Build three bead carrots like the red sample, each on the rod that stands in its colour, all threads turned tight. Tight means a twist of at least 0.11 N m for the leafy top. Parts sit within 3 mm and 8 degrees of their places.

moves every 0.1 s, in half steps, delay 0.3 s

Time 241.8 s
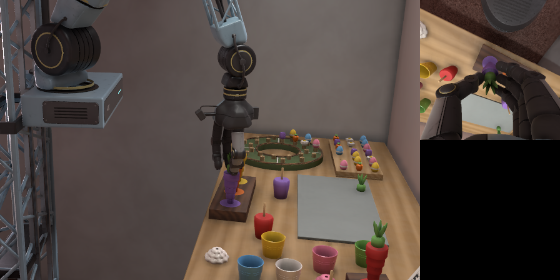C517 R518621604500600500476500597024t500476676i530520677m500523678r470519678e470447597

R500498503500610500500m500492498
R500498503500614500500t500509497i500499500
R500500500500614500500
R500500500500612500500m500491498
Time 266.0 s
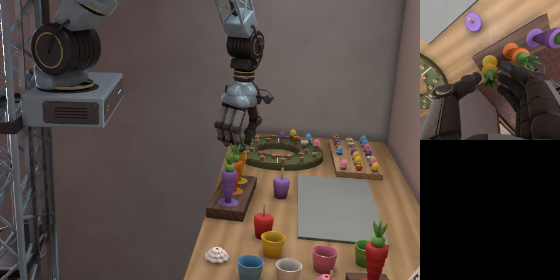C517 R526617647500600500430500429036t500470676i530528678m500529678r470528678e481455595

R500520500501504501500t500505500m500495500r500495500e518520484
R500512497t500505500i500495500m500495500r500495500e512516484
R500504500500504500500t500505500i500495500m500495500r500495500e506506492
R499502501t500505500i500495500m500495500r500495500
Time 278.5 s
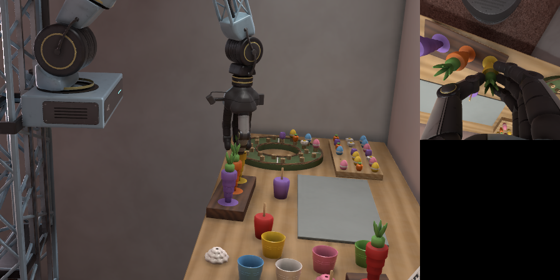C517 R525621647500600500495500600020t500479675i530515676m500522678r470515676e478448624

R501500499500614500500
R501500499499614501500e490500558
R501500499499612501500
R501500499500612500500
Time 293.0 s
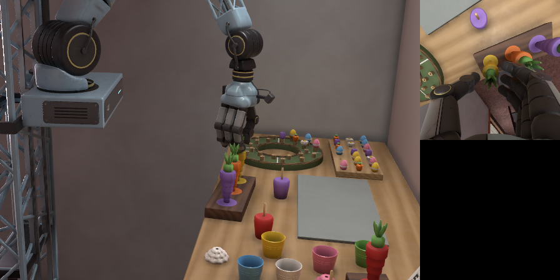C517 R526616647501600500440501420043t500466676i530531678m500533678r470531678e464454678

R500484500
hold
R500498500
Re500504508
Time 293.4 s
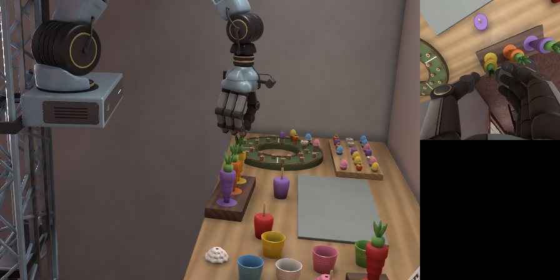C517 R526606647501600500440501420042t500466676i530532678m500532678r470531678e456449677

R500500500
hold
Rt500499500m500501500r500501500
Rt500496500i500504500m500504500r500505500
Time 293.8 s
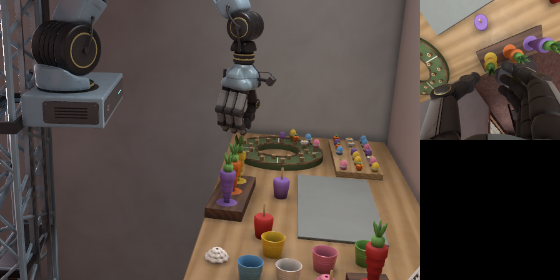C517 R526605647501600500440500420042t500466676i530532678m500532678r470531678e455449677

R500496500t500492500i500508500m500508500r500508500
R499490499t500489500i500510500m500510500r500510500
R499480499t500488500i500511500m500511500r500511500
R494468497t500488500i500512500m500511500r500511500
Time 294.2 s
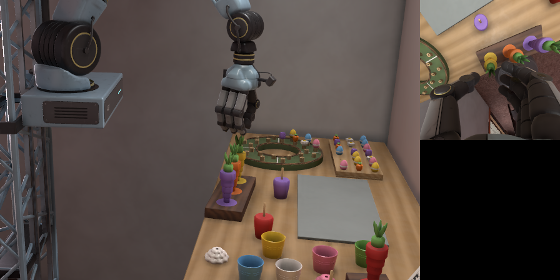C517 R526605647501600500440500420044t500465676i530532678m500533678r470533678e455449678

R492454497t500488500i500512500m500512500r500512500
R486444497t500488500i500512500m500512500r500512500
R482440495t500487500i500512500m500512500r500512500
R478440493t500487500i500512500m500512500r500512500
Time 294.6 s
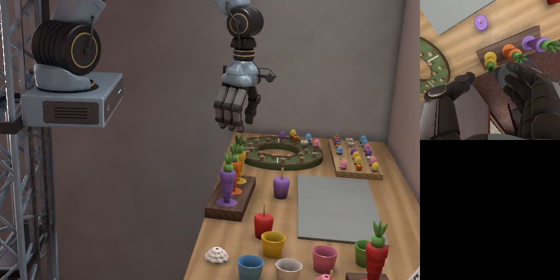C517 R526601647501600500440500420068t500453676i530545678m500545678r470545678e452447677

R473440492t500487500i500512500m500512500r500512500
R469444493t500487500i500511500m500512500r500512500
R469450493t500486500i500511500m500511500r500511500
R473462495t500488500i500511500m500511500r500511500
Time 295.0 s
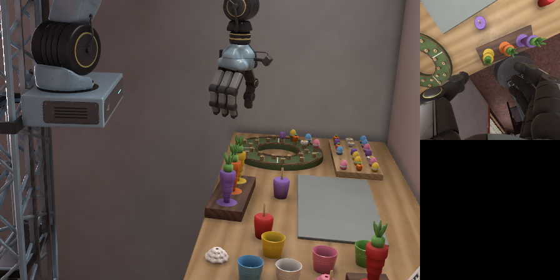C517 R522590646501600500440501420096t500439676i530559678m500559678r470559678e441440671

R480474493t500493500i500512500m500511500r500511500
R487484495t500490500i500511500m500511499r500511499
R494492497t500486500i500511500m500510500r500510500
R497496500t500487499i500509500m500510499r500507500
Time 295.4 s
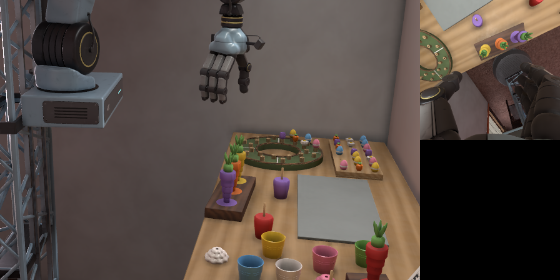C517 R516579645501600500440501420125t500425676i530573678m500573679r470573679e430434662

Rt500492499i500506500r500507500
Rm500503500
Rr500502500
Rt500499500
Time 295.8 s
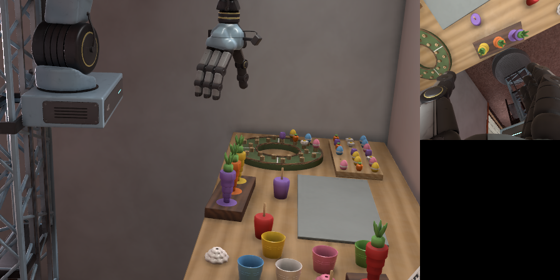C517 R514577644501600500440500420152t500411676i530588678m500588678r470587678e427433659

hold
hold
hold
hold
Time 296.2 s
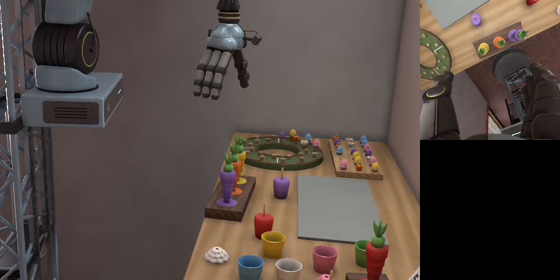C517 R514577644501600500440500420152t500407676i530591678m500591678r470591678e427433659

hold
hold
hold
hold
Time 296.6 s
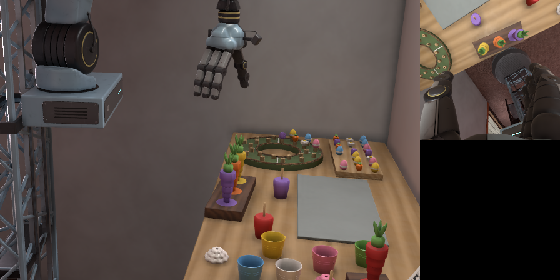C517 R514577644501600500440500420152t500407676i530591678m500591678r470591678e427433659

done
